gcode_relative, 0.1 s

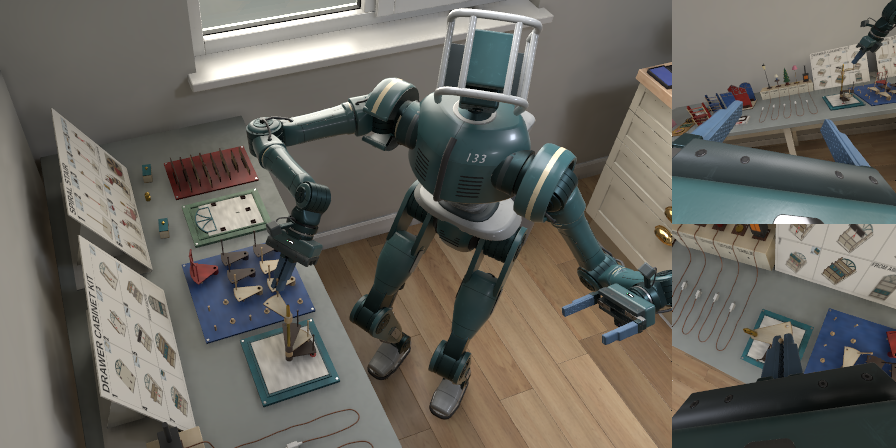R 574 -156 225, 59 0 -81, 1 -100 0, 3. L 319 435 287, 86 -51 -7, -49 -77 -41, 110. Base. Camera 1294 454 1411, -58 -38 -73, -58 82 4

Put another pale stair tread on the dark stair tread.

T1 G91 G1 X-4.9 Y3.6 Z-11.7 A0.0 B0.0 C0.0 S4.8
